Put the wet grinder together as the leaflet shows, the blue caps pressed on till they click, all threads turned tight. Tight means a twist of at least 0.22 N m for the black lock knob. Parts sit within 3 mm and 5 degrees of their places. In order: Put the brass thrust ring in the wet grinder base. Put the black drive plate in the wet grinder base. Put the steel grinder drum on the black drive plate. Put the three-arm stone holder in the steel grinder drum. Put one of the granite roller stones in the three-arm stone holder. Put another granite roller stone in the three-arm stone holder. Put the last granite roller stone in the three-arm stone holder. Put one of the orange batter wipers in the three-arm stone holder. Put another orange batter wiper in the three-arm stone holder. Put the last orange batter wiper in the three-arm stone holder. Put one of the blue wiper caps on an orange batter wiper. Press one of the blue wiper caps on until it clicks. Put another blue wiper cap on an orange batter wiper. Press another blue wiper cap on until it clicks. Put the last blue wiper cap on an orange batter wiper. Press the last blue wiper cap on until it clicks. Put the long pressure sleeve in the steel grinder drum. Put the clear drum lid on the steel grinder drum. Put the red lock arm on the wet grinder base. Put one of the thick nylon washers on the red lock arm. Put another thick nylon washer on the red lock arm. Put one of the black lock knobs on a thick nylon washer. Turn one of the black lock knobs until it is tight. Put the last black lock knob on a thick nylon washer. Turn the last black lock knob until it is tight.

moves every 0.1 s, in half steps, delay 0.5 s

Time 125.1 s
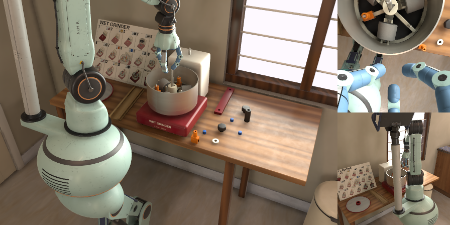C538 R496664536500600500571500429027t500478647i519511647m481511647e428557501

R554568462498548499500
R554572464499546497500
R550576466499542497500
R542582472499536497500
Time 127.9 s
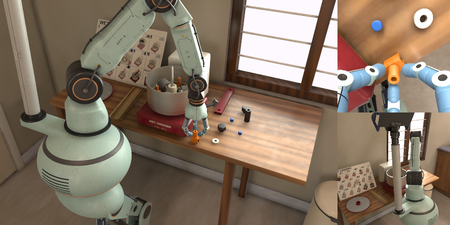C538 R523731516500600500496500400027t500478647i519511647m481511647e490587516

Rt500504500i497498500m503498500
Rt500504498i495497497m504497497
Rt500507496i490494494m509495495
Rt500509494i487492491m513493492
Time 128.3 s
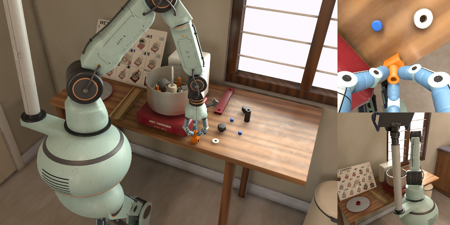C538 R523731516500600500496500400014t500485646i513507646m487507646e490587516

Ri488493493m512494493
hold
hold
R500482500
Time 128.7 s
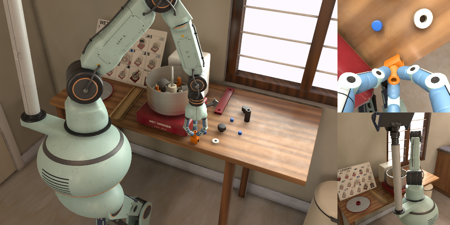C538 R523731516500600500496500400011t500487647i511507646m488507646e489587516

R500460500
R500434500
R500412500
R500398500500498500500
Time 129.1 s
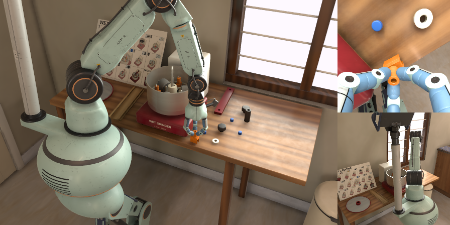C538 R523731516500600500496500400009t500487645i511506646m489506645e490587516

R499394502500494500500
R496396509497476501500
R492404519497456501500
R490420524499442502500
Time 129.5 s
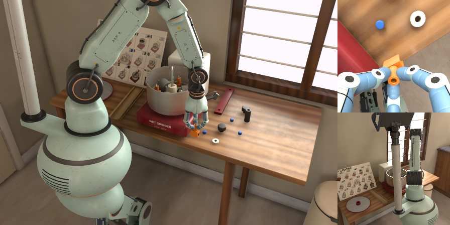C538 R523720516501600500496500400009t500487645i511506646m489506645e484581514

R489436526501434503500
R489450528501430503500
R489458528500430500500
R489464528500428500500
